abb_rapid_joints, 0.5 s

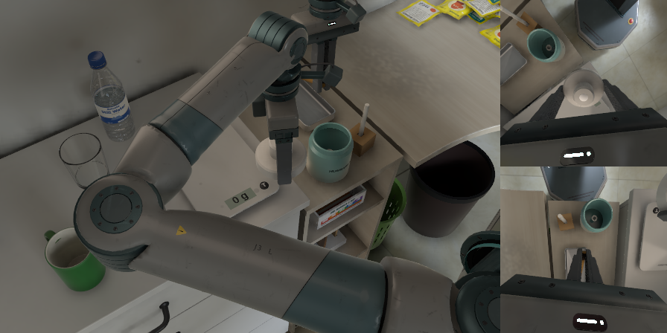R joints 100 34 -93 103 -73 88 -88, 563 -123 900, -13 11 -99, 40 92 5, 9. L joints 97 31 -82 118 103 -97 135, 487 99 926, -5 -1 -100, -73 68 4, 92. Torso joints 572. Base. Camera 119 554 1661, 43 -43 -79, -73 -68 -2
T_ROB_R: MoveAbsJ [99.7,34.0,-92.8,102.8,-72.7,87.5,-88.4], vmax, fine, tool0;
T_ROB_R: g_MoveTo 8.5;
T_ROB_L: MoveAbsJ [96.8,30.9,-82.1,117.7,103.4,-97.1,135.2], vmax, fine, tool0;
T_ROB_L: g_MoveTo 92.4;
Set_torso [571.9];
Set_base [0.0,0.0,0.0];

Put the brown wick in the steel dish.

T_ROB_R: MoveAbsJ [96.8,33.3,-102.5,114.1,-102.9,82.2,-79.4], vmax, fine, tool0;
T_ROB_R: g_MoveTo 5.8;
T_ROB_L: MoveAbsJ [96.7,31.0,-82.1,117.8,103.3,-97.1,135.3], vmax, fine, tool0;
T_ROB_L: g_MoveTo 82.4;
Set_torso [573.0];
Set_base [-0.1,0.0,0.0];
